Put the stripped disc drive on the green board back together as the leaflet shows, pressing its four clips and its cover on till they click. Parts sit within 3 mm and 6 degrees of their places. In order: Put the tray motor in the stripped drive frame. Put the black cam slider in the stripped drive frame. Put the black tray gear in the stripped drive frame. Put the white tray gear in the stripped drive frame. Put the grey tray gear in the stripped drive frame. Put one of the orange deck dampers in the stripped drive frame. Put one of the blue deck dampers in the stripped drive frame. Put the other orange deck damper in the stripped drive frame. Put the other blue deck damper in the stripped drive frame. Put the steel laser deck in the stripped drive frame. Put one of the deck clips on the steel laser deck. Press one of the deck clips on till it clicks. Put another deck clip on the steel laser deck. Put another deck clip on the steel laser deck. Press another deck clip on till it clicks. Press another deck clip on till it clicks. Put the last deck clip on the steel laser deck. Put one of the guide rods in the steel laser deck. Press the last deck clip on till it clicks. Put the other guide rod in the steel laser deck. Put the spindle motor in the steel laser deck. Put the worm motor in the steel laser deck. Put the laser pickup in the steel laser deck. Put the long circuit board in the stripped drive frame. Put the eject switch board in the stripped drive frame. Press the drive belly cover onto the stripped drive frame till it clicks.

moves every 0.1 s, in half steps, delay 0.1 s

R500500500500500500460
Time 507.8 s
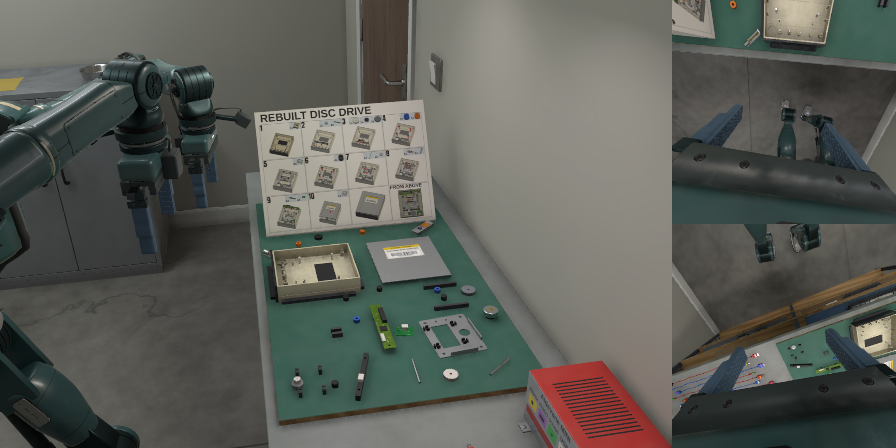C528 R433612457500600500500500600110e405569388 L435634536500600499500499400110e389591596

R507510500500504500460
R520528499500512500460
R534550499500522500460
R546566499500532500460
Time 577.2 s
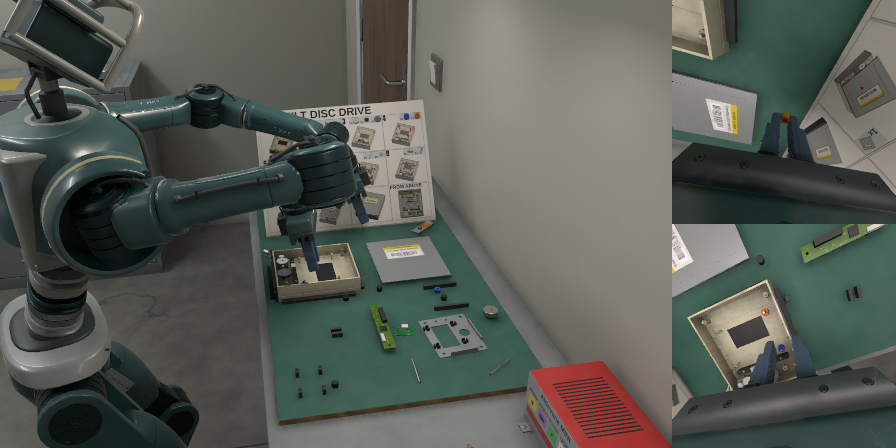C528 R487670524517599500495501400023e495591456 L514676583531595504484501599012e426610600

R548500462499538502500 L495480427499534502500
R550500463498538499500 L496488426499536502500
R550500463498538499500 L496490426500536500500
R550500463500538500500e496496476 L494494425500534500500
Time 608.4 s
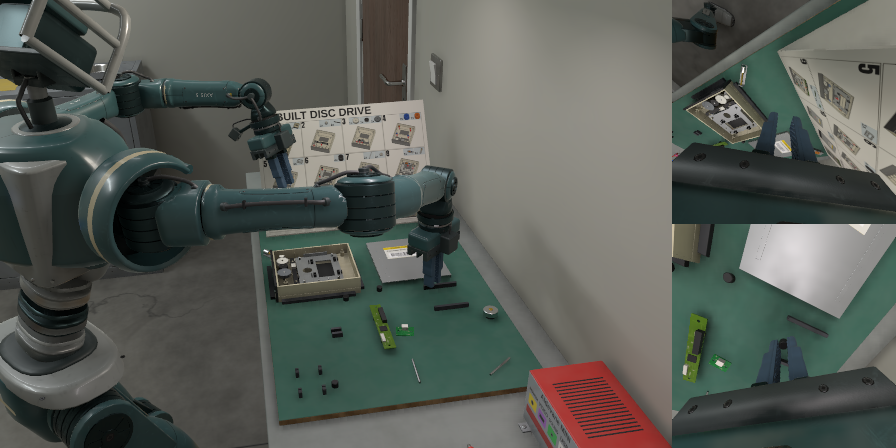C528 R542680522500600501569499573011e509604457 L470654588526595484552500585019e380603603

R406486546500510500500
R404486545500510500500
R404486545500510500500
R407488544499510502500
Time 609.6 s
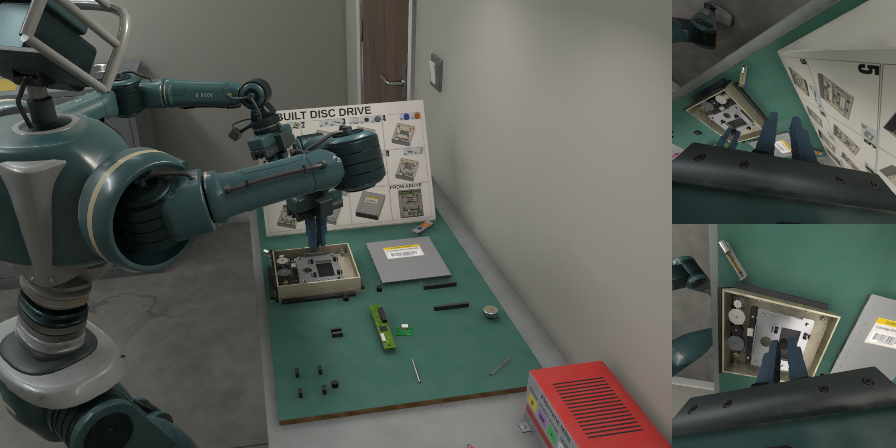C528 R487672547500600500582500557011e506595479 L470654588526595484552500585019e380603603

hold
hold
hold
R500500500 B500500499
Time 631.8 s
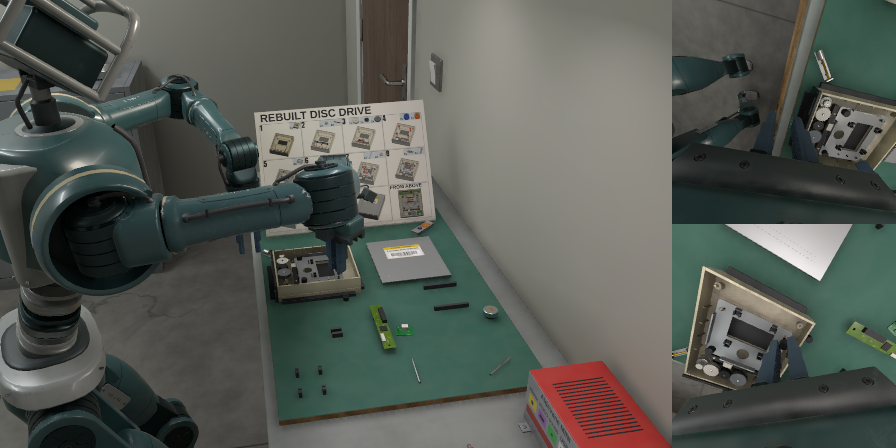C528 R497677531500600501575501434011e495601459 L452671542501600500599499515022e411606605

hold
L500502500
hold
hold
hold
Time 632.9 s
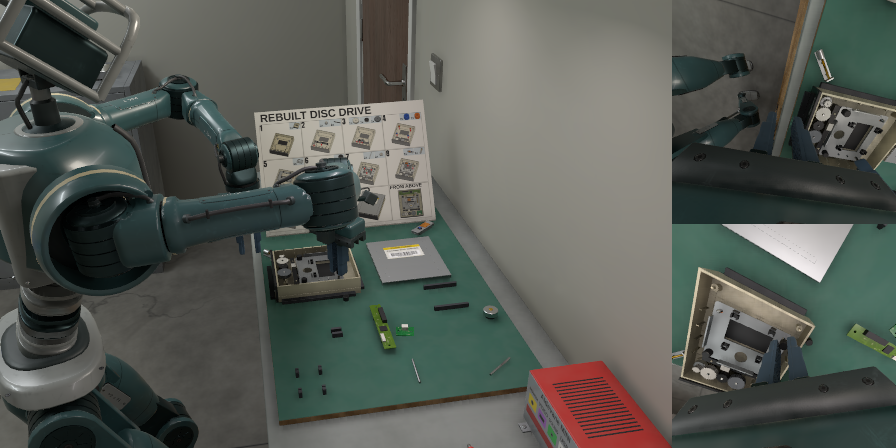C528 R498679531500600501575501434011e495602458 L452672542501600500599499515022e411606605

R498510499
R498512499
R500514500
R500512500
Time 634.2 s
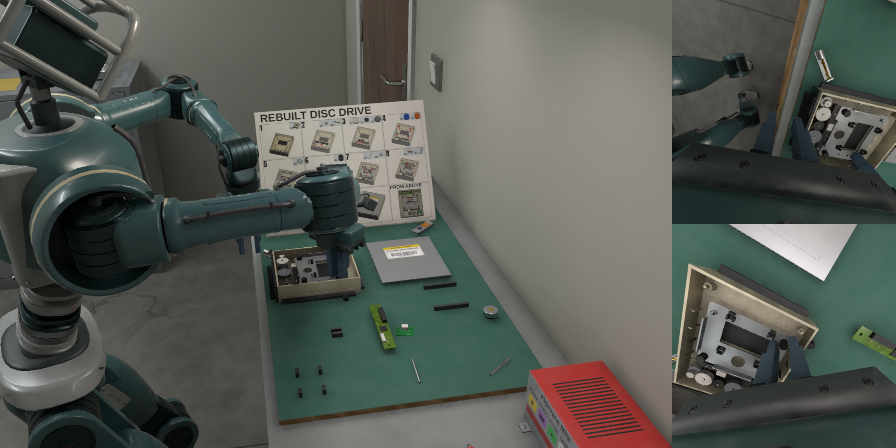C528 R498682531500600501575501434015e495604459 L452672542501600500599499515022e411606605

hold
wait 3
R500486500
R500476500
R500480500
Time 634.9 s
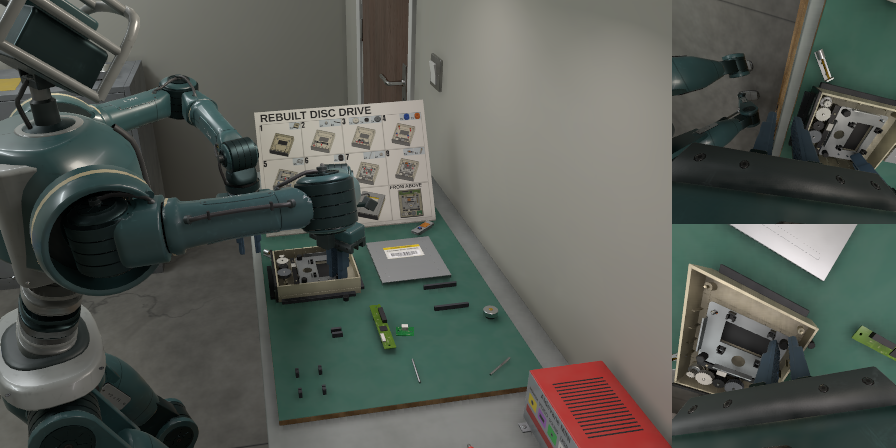C528 R498681531499600500575501434014e495603459 L452672542501600500599499515022e411606605

R500494500
hold
R500502500500500500486
hold
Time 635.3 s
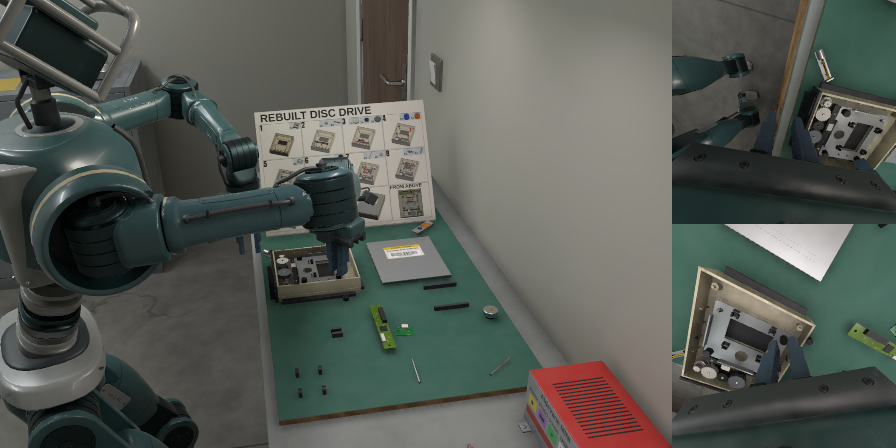C528 R498678531499600500575501434014e495602459 L452672542501600500599499515022e411606605

R500500500
hold
R500502500
R500508500
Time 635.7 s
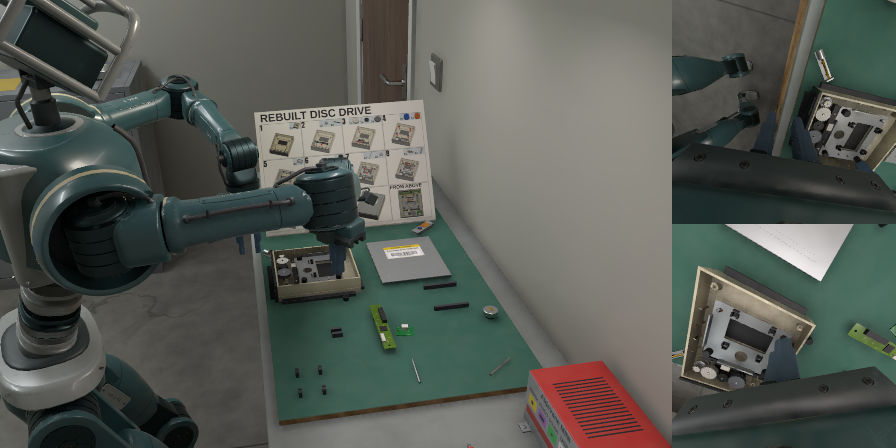C528 R498678531499600500575501434000e495602459 L452672542501600500599499515022e411606605

R500516500
R500514500
hold
hold
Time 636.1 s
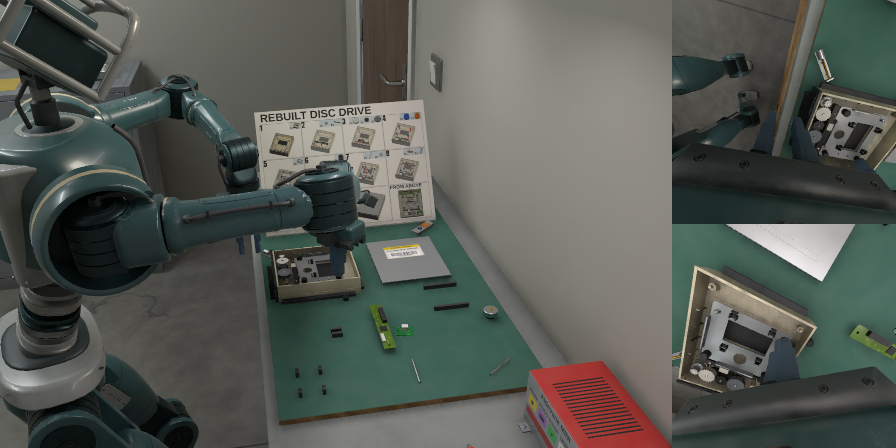C528 R498680531500600501575501434000e495603459 L452671542501600500599499515022e411606605

R500516500
R500524500
R499530497
R500536500
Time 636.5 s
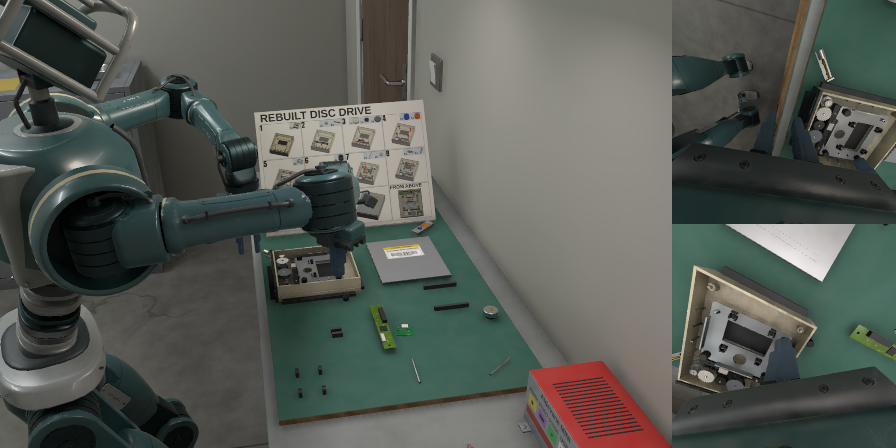C528 R498680531500600501575501434000e495603459 L452671542501600500599499515022e411606605

hold
hold
hold
R499522497
R499508497
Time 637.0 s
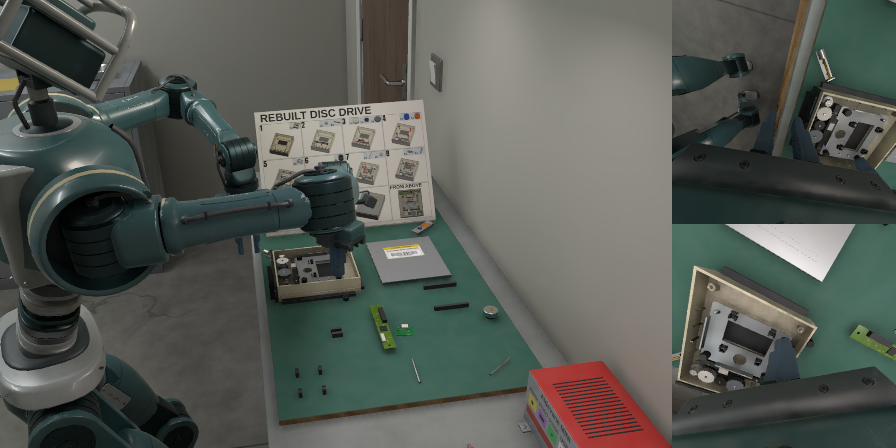C528 R498680531500600501575501434000e495603459 L452671542501600500599499515022e411606605

R500490500
R503474495500500500500
R529458474502500497500
R557460446505502496514 L504500498
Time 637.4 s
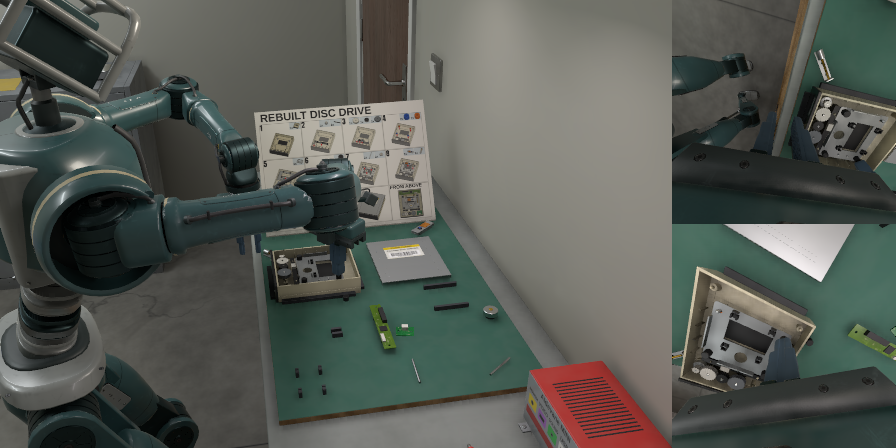C528 R498678530499600500575501434000e495602458 L452672543501600500599499515022e411606605

R576476431 L522502488
R581494424504502498500 L544502476
R584502423503502495500e500496433 L568504466
R583504420503504495500 L587506459
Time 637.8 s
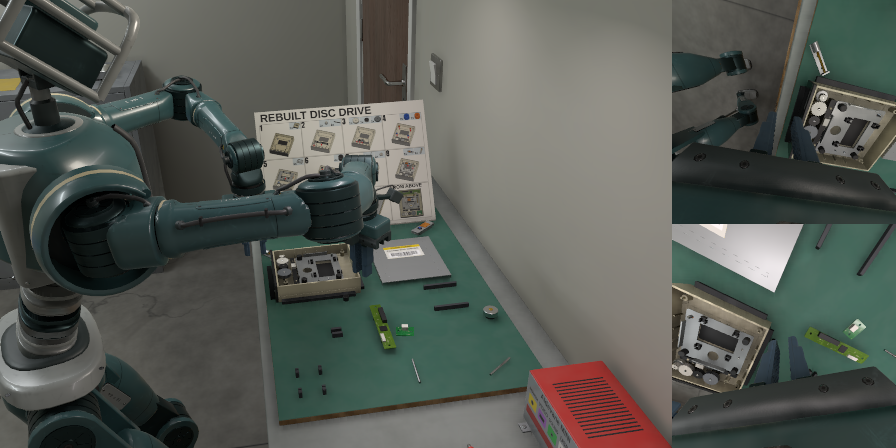C528 R512672518502600503574501433014e497600444 L457672540501600500599499515022e414606602

R585502422505502496500 L597506454
R583504420504502498500 L598504452
R582504422502502497500 L599504450
R583504425503504495500 L598504452
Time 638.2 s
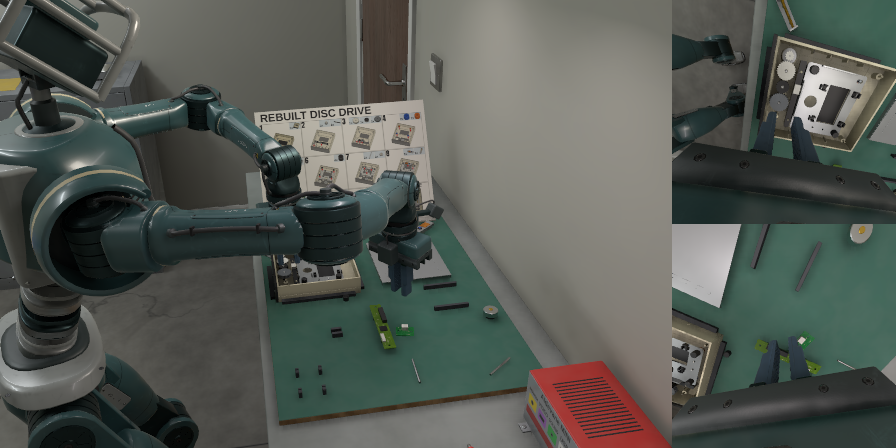C528 R530673501505600507573501432014e496601431 L476673531500600500599500515022e427608588

R584504423503504495500 L597508454
R583504420503502495500 L591510456
R582504422503502495500 L571516465
R583504425505502496500 L549518477
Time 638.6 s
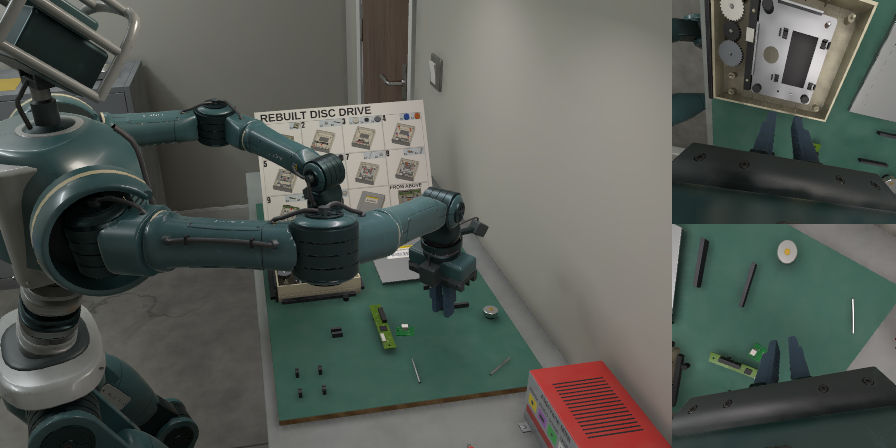C528 R547674485508599509572501430014e495603424 L495674521500600500599500515022e437610569

R579514427505502496500 L525514490
R572526434503502495500
R549538454502502497500
R528540475502502497500
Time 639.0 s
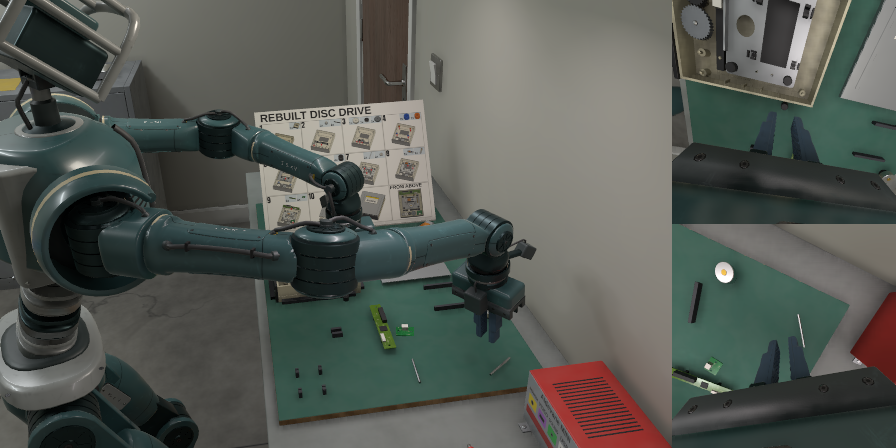C528 R564676470511599512571501429014e495608425 L502677518500600500599500515022e440612560

R511528490
R504510498
L500500500
hold
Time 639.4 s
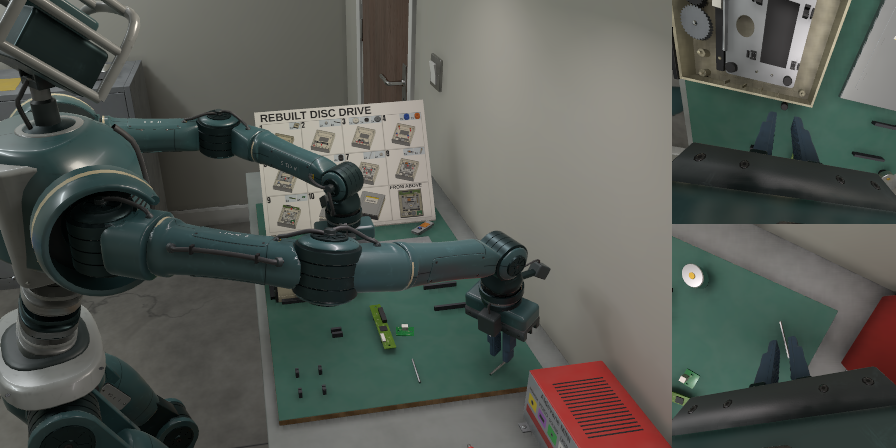C528 R567682466512598513570501429014e495611426 L502677518501600500599499515022e440612560

hold
hold
hold
L500516500
L500534500
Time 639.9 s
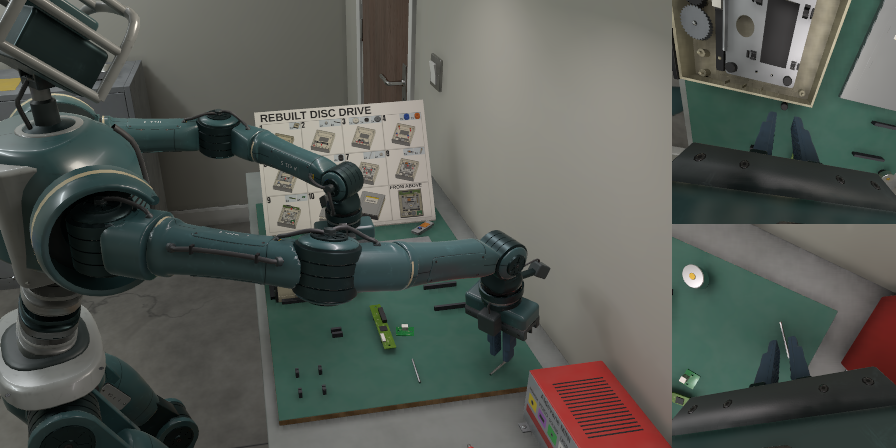C528 R568682467512598513570501428014e495611426 L502677518501600500599499515022e440612560

L500542500499500502500
L500540500
L500534500
L500528500
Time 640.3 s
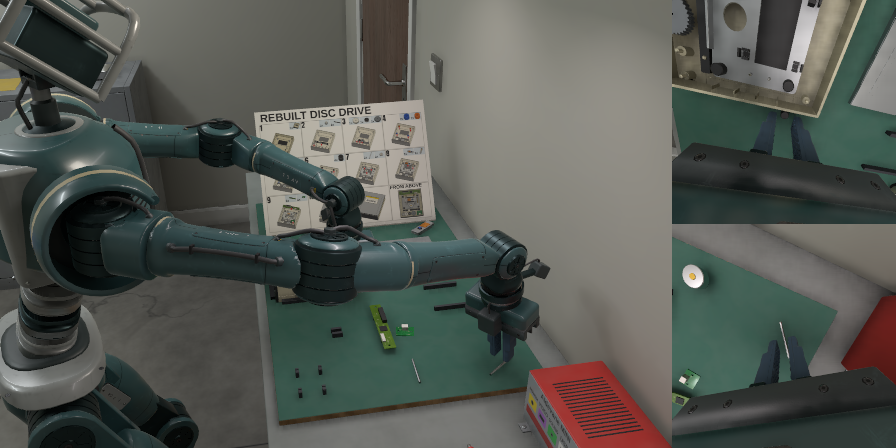C528 R568682467512598513570501428014e495611426 L502685518500600499599500515022e440617559

L500516500
hold
hold
L499500502500500500485
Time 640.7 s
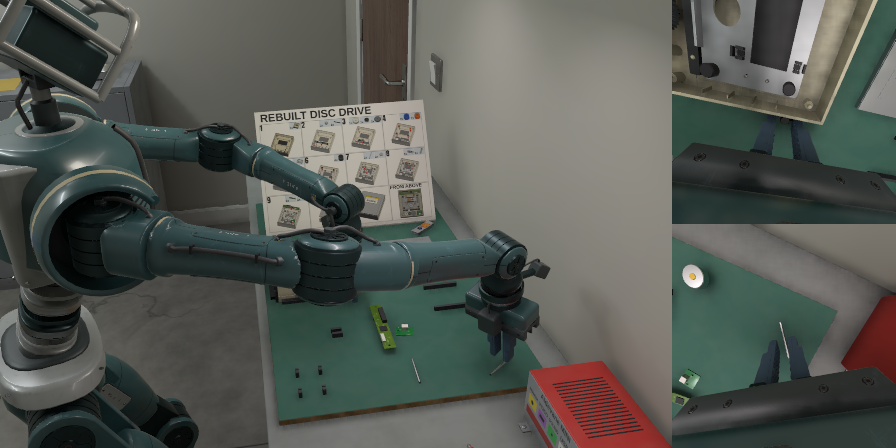C528 R568682467512598513570501428014e495611426 L502688518500600499599500515022e439619558

hold
hold
hold
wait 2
L500478500500500500504
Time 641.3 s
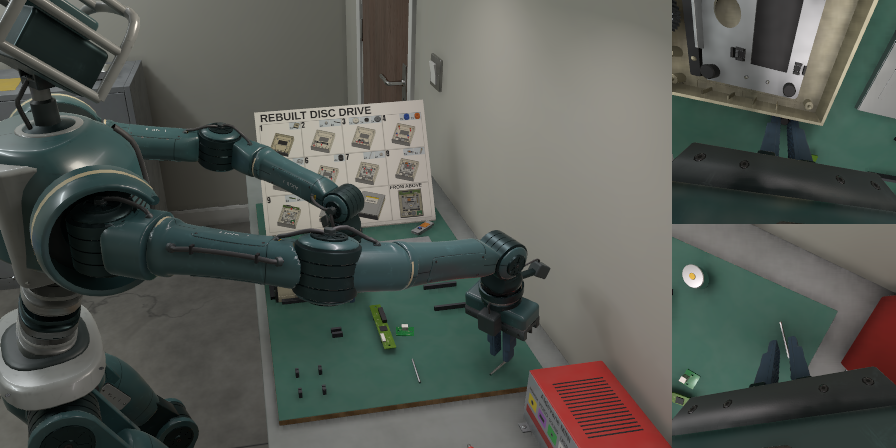C528 R568682466512598513570501428014e495611426 L502688518500600499599500515011e439619558

L500456500
L500440500
L499440504
L494448534500496500500
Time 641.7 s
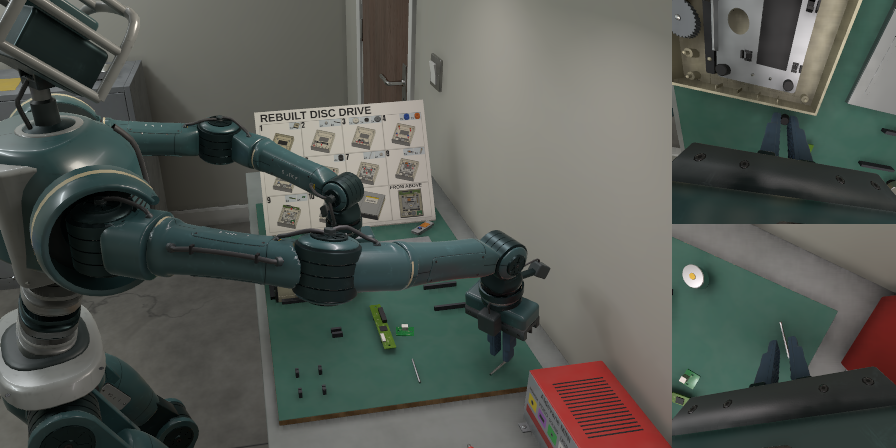C528 R567682467512598513570501428014e495611426 L502680518500600499599500515011e440615560

L487462571500494500500
R500500500 L482480593500492500500
L479498601499494502500
L479508601500494500500
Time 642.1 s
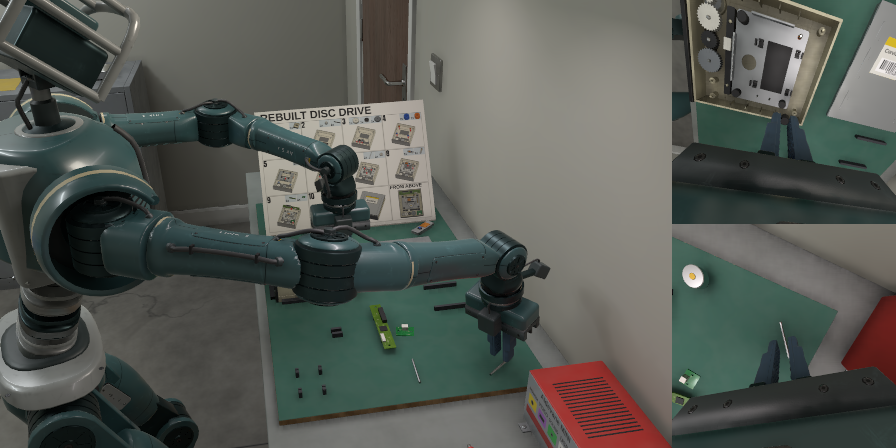C528 R567682467512598513570501429014e495611426 L500672530501600499598500519011e436610572

L481514595500494500500
L486520572500494500500
L491524547
L496518521
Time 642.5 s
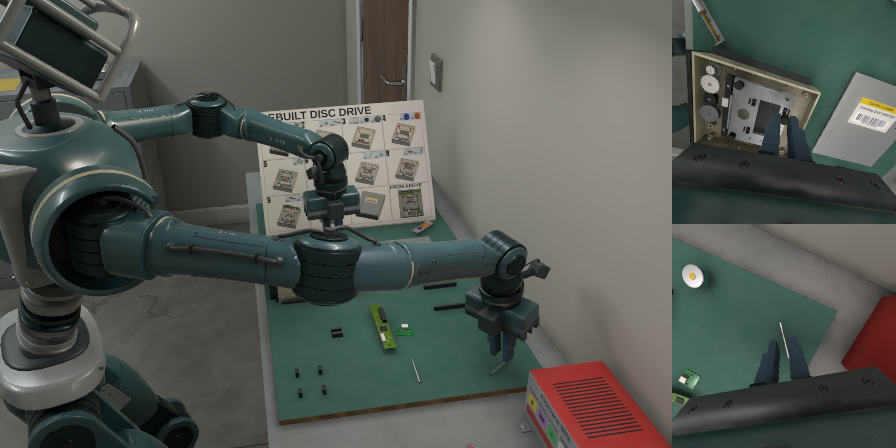C528 R567682466512598513570501428014e495611426 L496675549501600499597499523011e429610585

L497508508
hold
L500500500500498500500
hold
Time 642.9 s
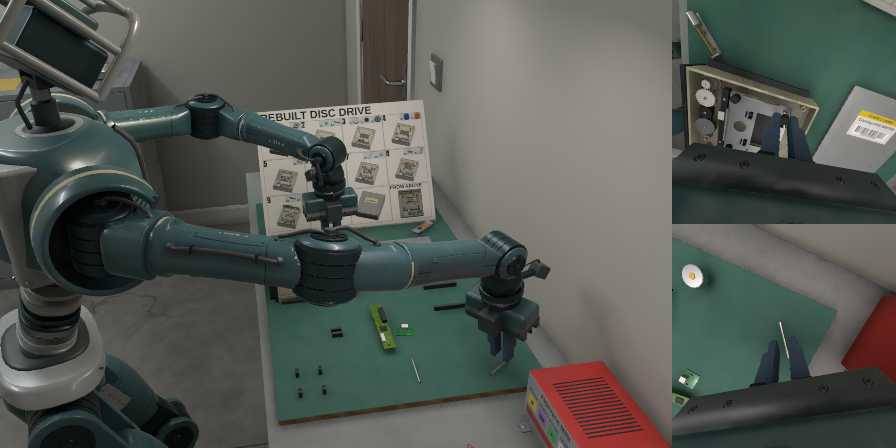C528 R568682466512598513570501428014e495611426 L495677552501600499597500523011e428612587

hold
hold
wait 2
R497514501 L501504498
R497526501 L502508497502502501500
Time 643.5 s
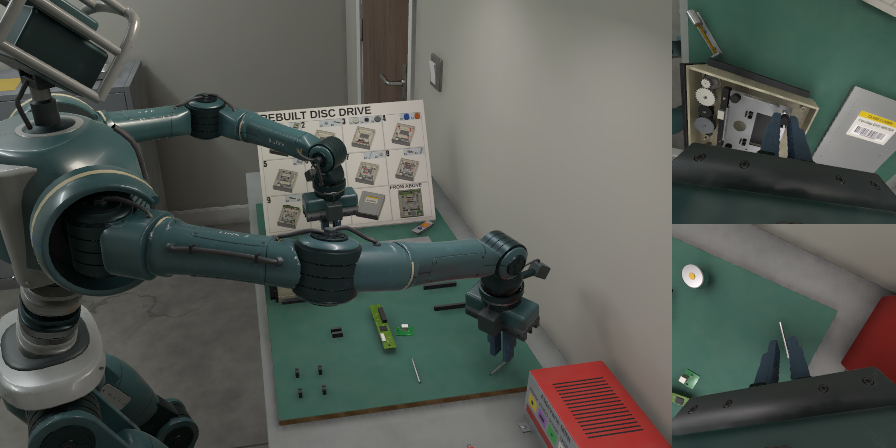C528 R568682466512598513570501428014e495611426 L495677552501600499597500524011e428612587

R497530501 L502514497
R500526500500498500500 L501516498
R500516500 L499514502
L498510503
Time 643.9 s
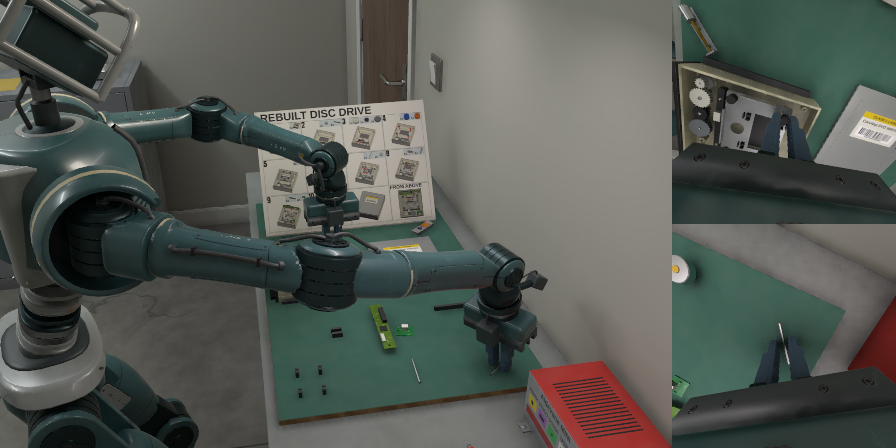C528 R567687466512598513570501429014e495614427 L496679552500600500597500523011e429613585

L499512502
L500514500
L501512498
L501506498
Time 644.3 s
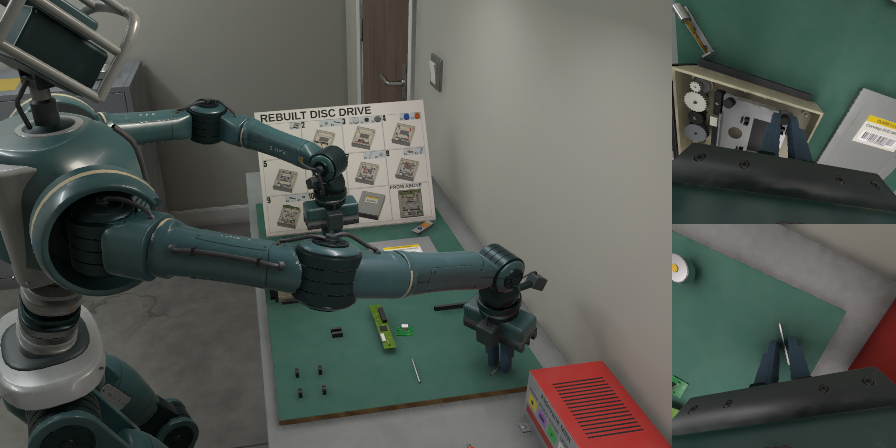C528 R567688466512598513570501429014e495614428 L495682552500600500597500523011e429614585

L501502498
L501498498
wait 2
R500502500500500500486 L501498498498500499510
L501498498498500499503
L500498500500500500500
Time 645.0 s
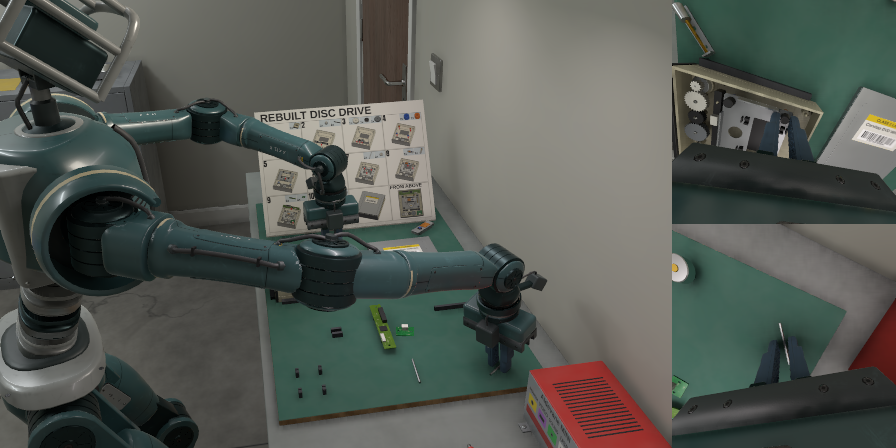C528 R567688466512598513570501429009e495614428 L496681552501600499597500523016e429614585

L500500500
hold
hold
hold
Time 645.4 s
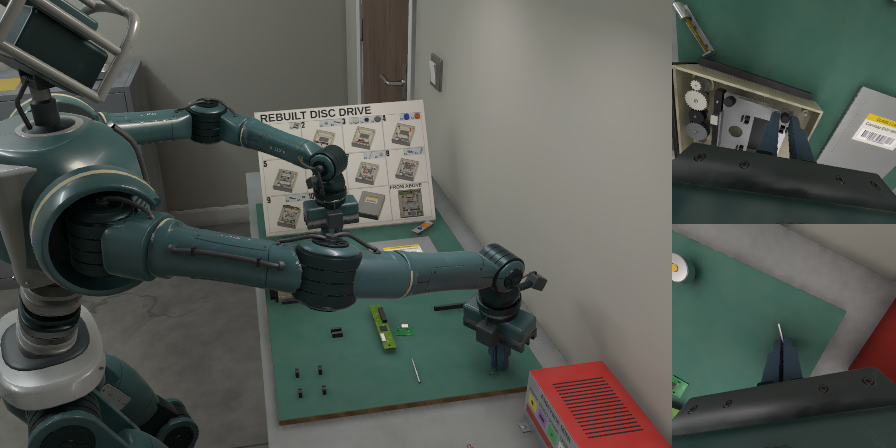C528 R567688466512598513570501429002e495614427 L496681552500600499597500523014e429614585

L500486500
L500474500
L502478501
hold
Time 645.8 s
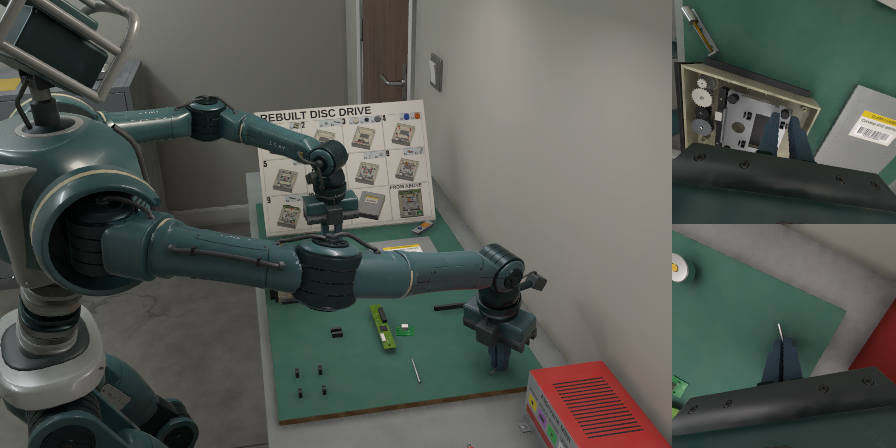C528 R567688466512598513570501429002e495614427 L495678552500600499597500523014e429612586

hold
L500502500
L500502500500500500486
hold
hold
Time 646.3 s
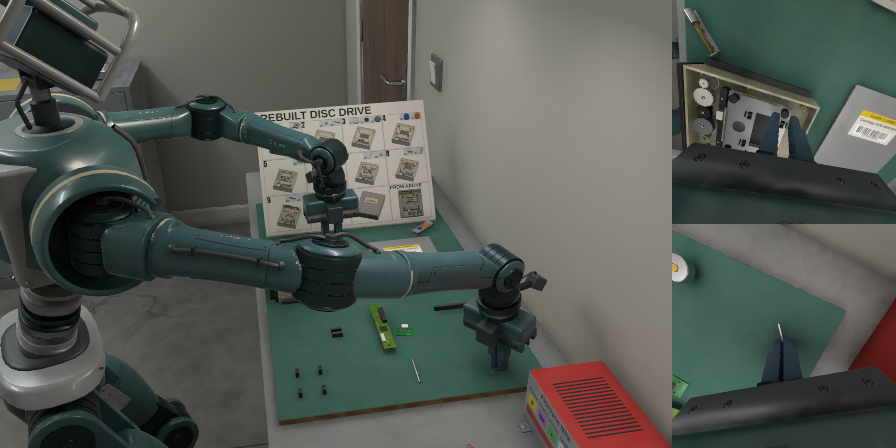C528 R567688466512598513570501429002e495614427 L496678552500600499597500523009e429612586

hold
L500504500
L500512500
L500516500
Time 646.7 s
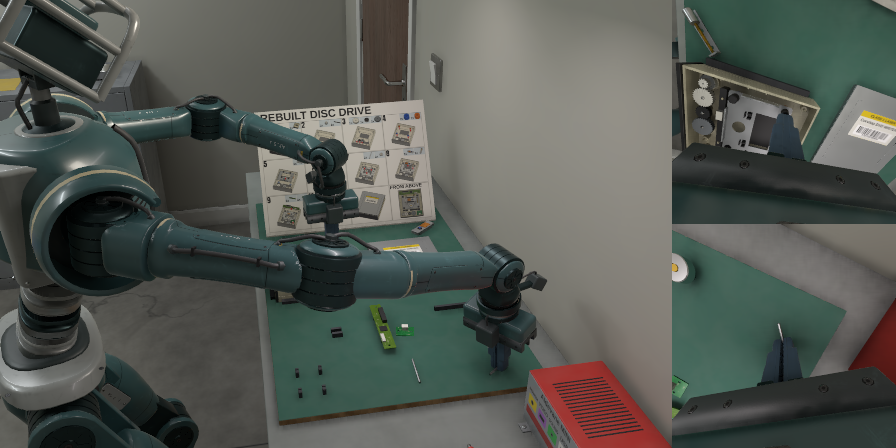C528 R567688466512598513570501429002e495614427 L495678552500600499597500523000e429612586

hold
hold
L500514500
L500522500
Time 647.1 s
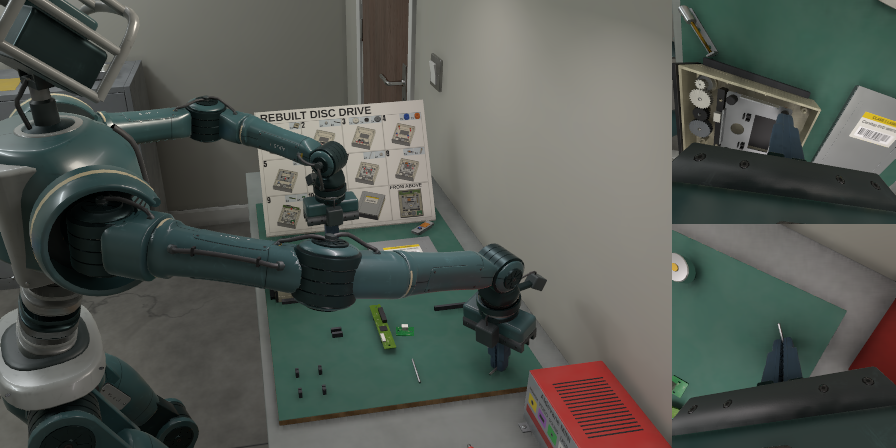C528 R567688466512598513570501429002e495614428 L496679552501600500597500523000e429613586

L500530500
L500536500
hold
L500536500
